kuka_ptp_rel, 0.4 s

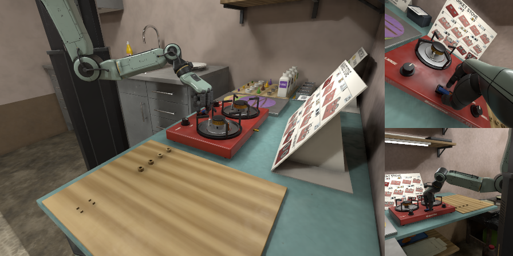R joints -82 4 98 -25 -74 45, 222 498 73, 0 2 -100, 79 62 1, 11, tips 20 35 148, 20 77 150, 8 52 85, -13 49 79. Torso joints 755. Base. Camera 1005 258 373, -88 21 -43, 26 97 -4

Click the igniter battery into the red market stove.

PTP_REL {A1 -0.07, A2 0.04, A3 1.48, A4 0.14, A5 -1.40, A6 -0.61}
GRIP(10.5)
SET_middle({middle_x 0.7, middle_y 0.5, middle_z 3.4})
